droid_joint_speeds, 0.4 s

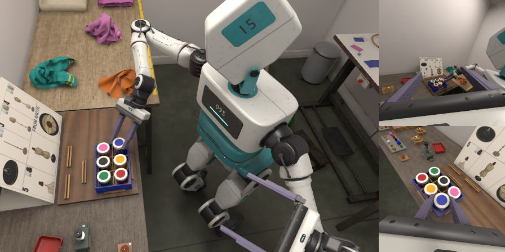R joints 88 74 -93 141 -126 61 55, 446 -208 111, 60 23 -77, 35 -94 0, 49. L joints 18 55 42 113 -48 86 0, 352 295 424, 39 -92 -7, -83 -39 40, 128. Torso joints 306. Base. Camera 646 393 1042, -42 -45 -79, -81 57 10

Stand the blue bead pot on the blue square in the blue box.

[-0.17, -0.01, -0.08, -0.03, -0.24, -0.11, 0.06, 0.50, 0.00, 0.00, 0.00, 0.00, 0.00, 0.00, 0.00, 0.00, 0.000, 0.000, 0.000, 0.000]
